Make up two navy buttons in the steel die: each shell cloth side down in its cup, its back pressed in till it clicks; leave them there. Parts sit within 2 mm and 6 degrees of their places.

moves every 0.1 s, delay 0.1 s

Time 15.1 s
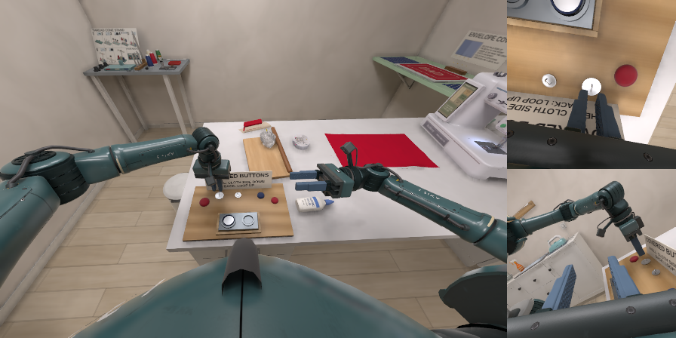C545 R523584325400501495495534594047e618570265 L463623347500600499400500504013e406554300

hold
hold
L500502500
L500505500
L500512500
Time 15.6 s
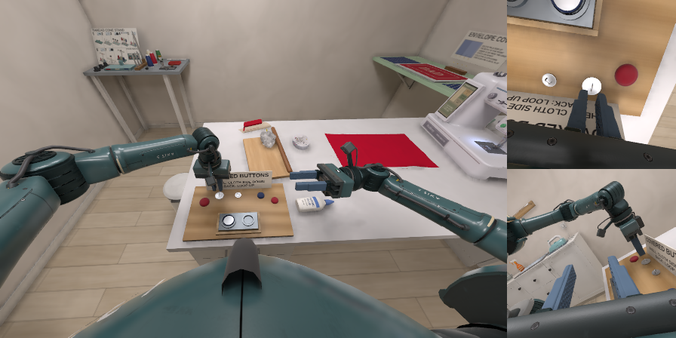C545 R523584325400501495495534594047e618570265 L463623347500600500400500504013e406554300

L500518500501500500500
L500520499
L500517500
L500510500
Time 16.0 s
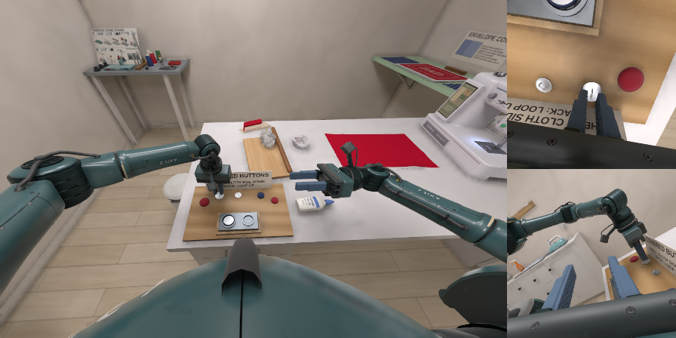C545 R523584325400501495495534594047e618570265 L463630347500600501400500504013e407557300

L500504500500500500487
hold
hold
hold
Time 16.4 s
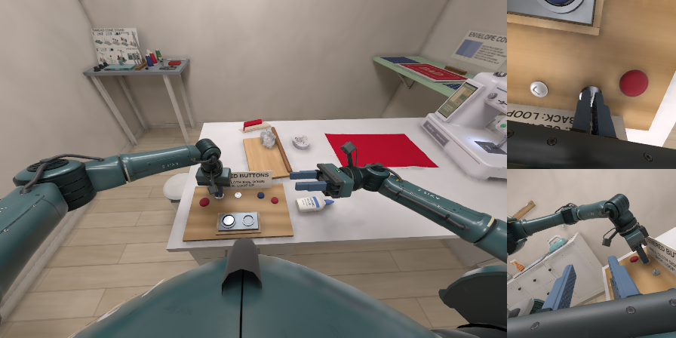C545 R523584325400501495495534594047e618570265 L462632347500600500400500504002e407558300

L500499500
L500495499
L501490497
L505480489500499500500
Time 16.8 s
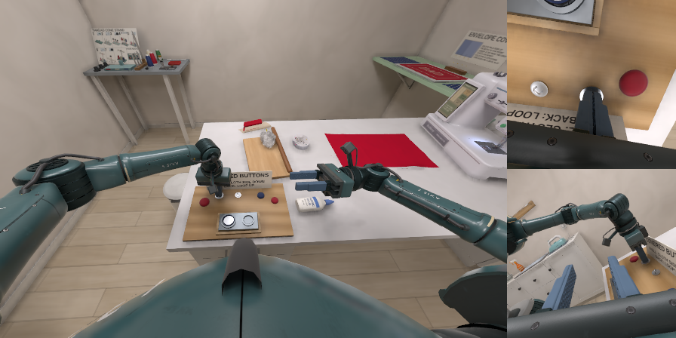C545 R523584325400501495495534594047e618570265 L463631347500600501400500504001e407557300

L510474478500498500500
L516477462500497500500
L520486451499496500500
L521494448499496500500
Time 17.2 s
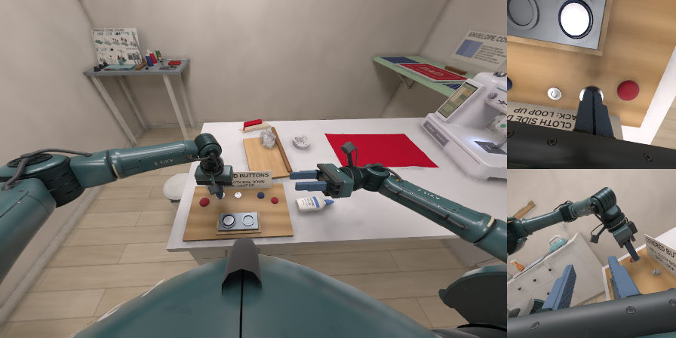C545 R523584325400501495495534594047e618570265 L468622336500600501400500501001e403554299

L519498454499496500500
L513501468499497500500
L507501483500498500500
L503500493
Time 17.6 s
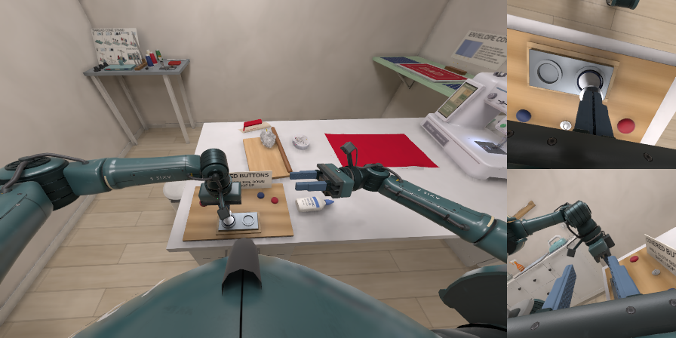C545 R523584325400500495495534594047e618570265 L474621319500600501400500495001e403556298

hold
L501500500499500500500
hold
hold
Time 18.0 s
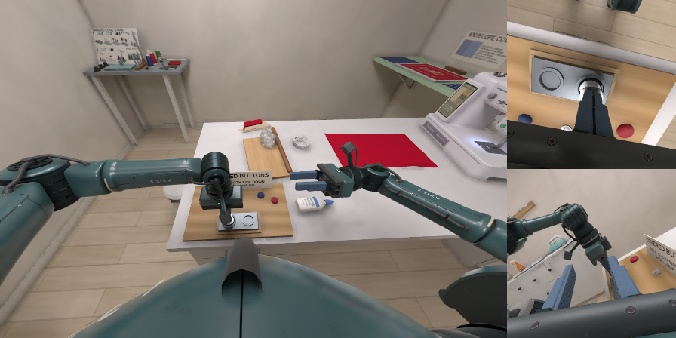C545 R523584325400501495495534594047e618570265 L475621319500600500400500495001e403556299

L500501500
L500504501
L501508501
L501511501
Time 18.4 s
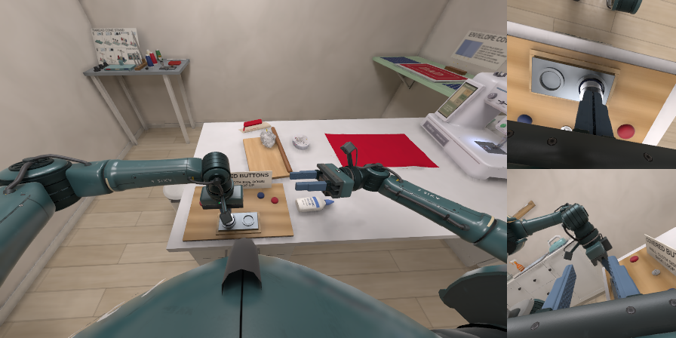C545 R523584325400501495495534594047e618570265 L475622319500600500400500495001e404557298

L501512500
L500511500
L500510500
L500510501
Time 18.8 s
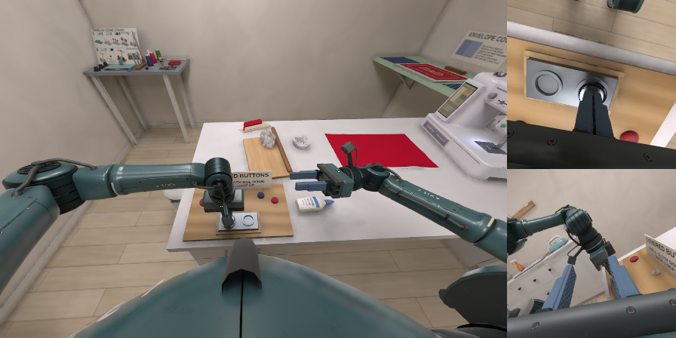C545 R523584325400501495495534594047e618570265 L475626319500600500400500495001e404558298

L500513501
L500515500
L500515501
L500515500
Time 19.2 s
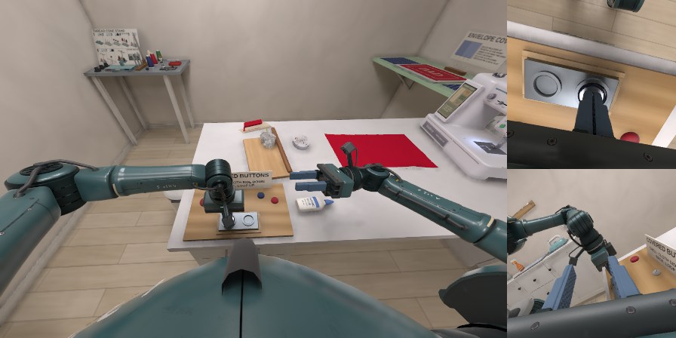C545 R523584325400501495495534594047e618570266 L475627319500600501400500495001e405559299

L500515500
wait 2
L500512500
L500508500
L500504500
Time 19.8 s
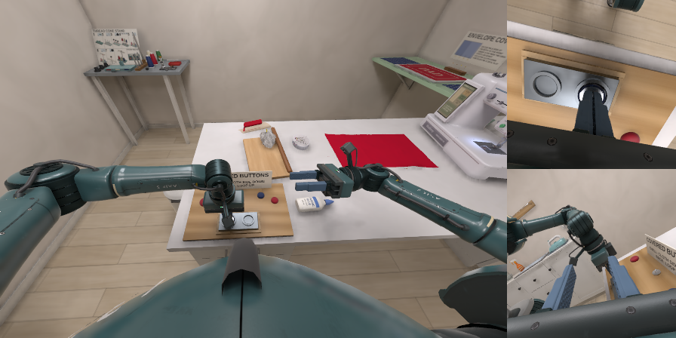C545 R523584325400501495495534594047e618570266 L475627319500600500400500495001e404559299

L500501500500500500512
L500500500
hold
hold
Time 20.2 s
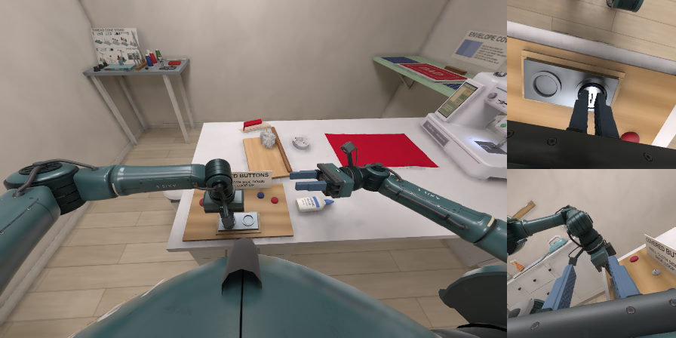C545 R523584325400501495495534594047e618570265 L475627319500600500400500495013e404558298

hold
L500497500
L501492501
L504484504
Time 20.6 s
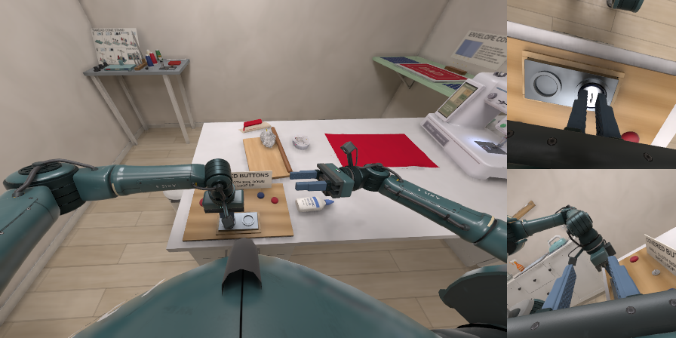C545 R523584325400501495495534594047e618570265 L475625319500600500400500495013e404558298

L508480508500500500530
L519485520
L531493532
L540499541
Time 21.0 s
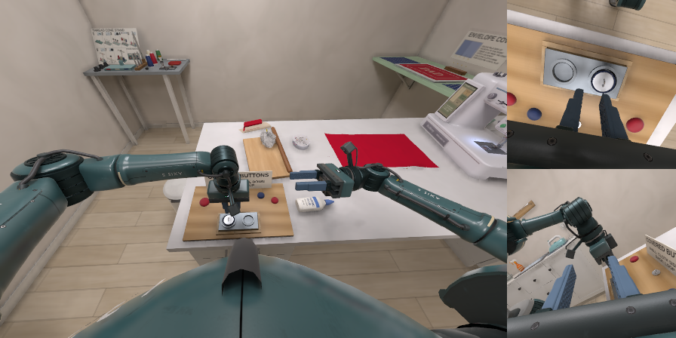C545 R523584325400501495495534594047e618570265 L483619327500600500400500495033e412555303

L543503544
L541510543
L537516539
L526517527
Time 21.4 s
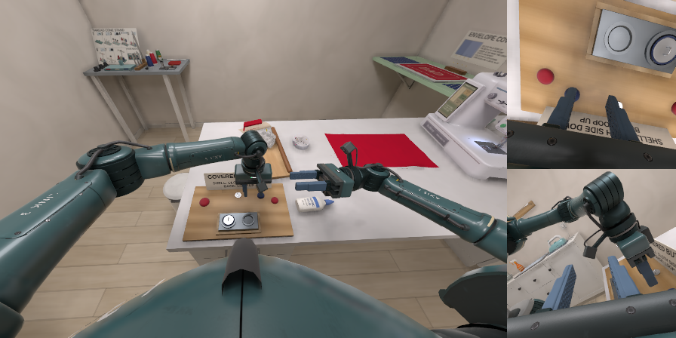C545 R523584325400501495495534594047e618570265 L499623344500600500400500495043e435556307

L514513515
L505508506
hold
hold
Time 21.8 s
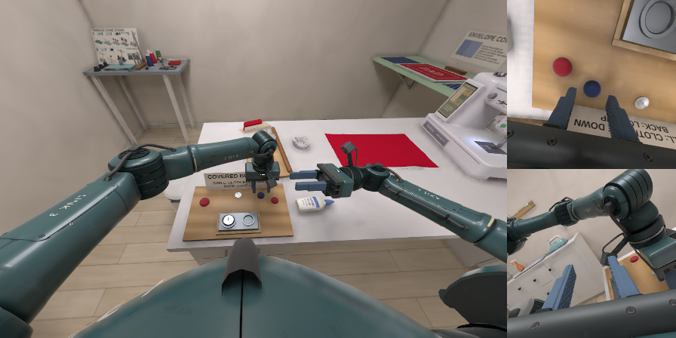C545 R523584325400501495495534594047e618570265 L503626348500600500400500495043e442557307

hold
L500502500
L500504500
L500509500499499499500
L499513500
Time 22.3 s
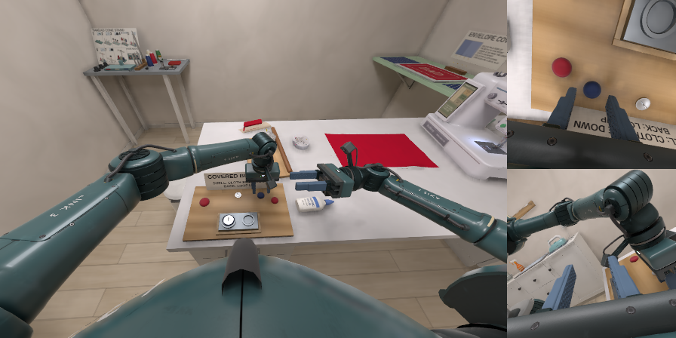C545 R523584325400501495495534594047e618570265 L503628348500600500400500495043e442558307

L499515499
L500513499
L500508500
L500503500501500500482
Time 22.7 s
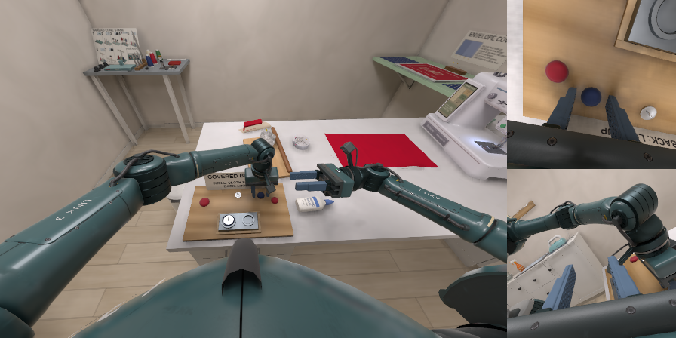C545 R523584325400501495495534594047e618570265 L503633348501600499400501494043e443561306

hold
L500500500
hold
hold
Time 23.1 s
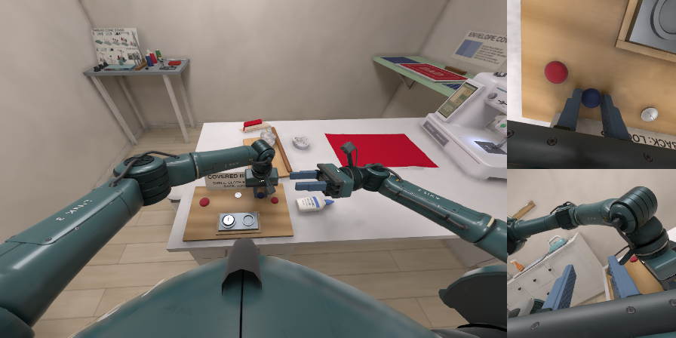C545 R523584325400501495495534594047e618570265 L503633348501600500400501494028e442561306

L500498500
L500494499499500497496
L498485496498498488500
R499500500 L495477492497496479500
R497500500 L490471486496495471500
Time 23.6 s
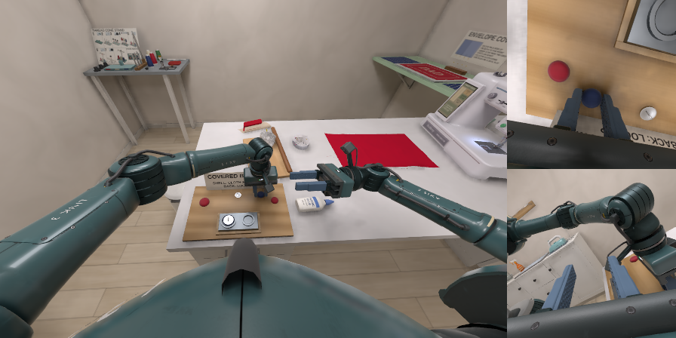C545 R523584325400500495495534594047e617570265 L502629347511599499401511492028e431561306

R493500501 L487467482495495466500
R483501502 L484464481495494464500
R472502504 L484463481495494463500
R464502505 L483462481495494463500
